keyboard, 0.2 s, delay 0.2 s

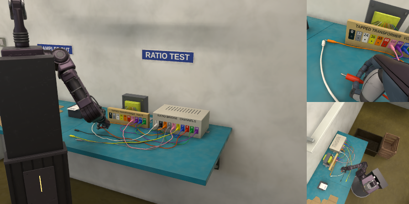R -340 696 1652, -36 89 26, 64 4 77, 2, tips 15 27 90, 15 48 92, 6 36 58, -8 34 52, -18 33 47. Base. Camera 724, 0 30 95, 100 0 0

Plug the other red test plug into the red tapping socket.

> d17 r2 w3 e7 x2
